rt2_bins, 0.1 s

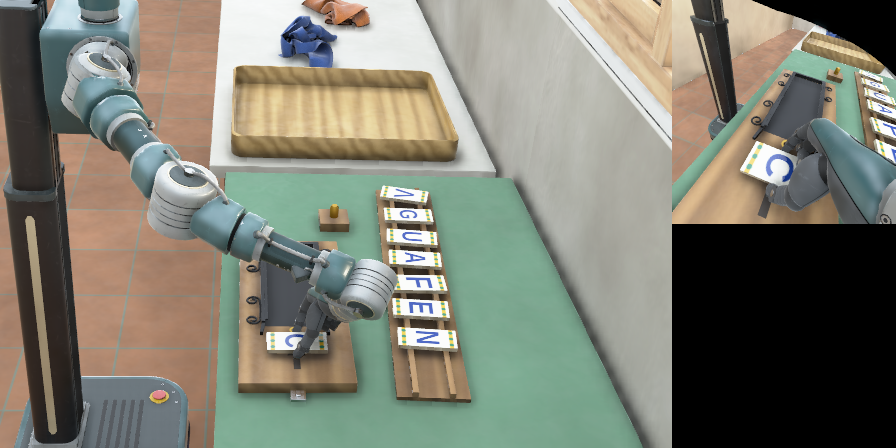R 417 -492 35, -41 -1 -91, 1 100 -1, 31, tips 15 15 125, 15 76 125, 6 45 63, -10 43 56, -22 42 51. Base. Camera 312 -1788 1029, 10 86 -51, 99 -8 6

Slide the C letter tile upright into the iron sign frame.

0 128 128 128 128 128 128 169 128 127 128 128 128 128 128 128 128 128 128 128 128 128 128 128 128 128
